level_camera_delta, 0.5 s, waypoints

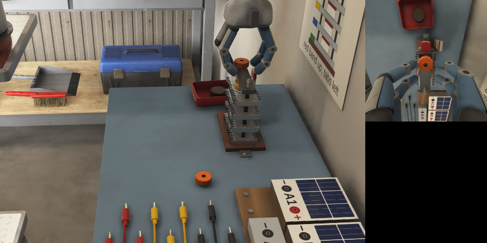R 135 452 926, 1 100 0, 99 -1 12, 36, tips 18 -26 146, 18 26 146, -18 26 147, -18 -25 146. Camera 1455, 1 54 84, 100 -1 0

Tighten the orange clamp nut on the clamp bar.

R515500513499361499499t500499500i500500500m500500500r500500500
